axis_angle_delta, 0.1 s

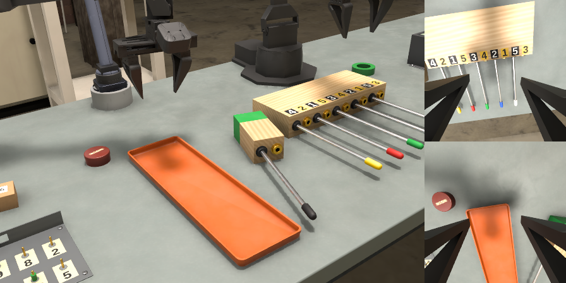R 289 23 124, -1 -4 -100, 1 100 -4, 66. L 377 440 192, 5 4 -100, 10 99 4, 66. Camera 1040 -243 425, -79 39 -47, 47 88 -5

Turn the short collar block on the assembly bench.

right position: 0.0 0.0 -0.1; rotation: -0.03 -0.03 -1.00 0.8; gripper: 6.2
left position: 0.0 -0.1 0.0
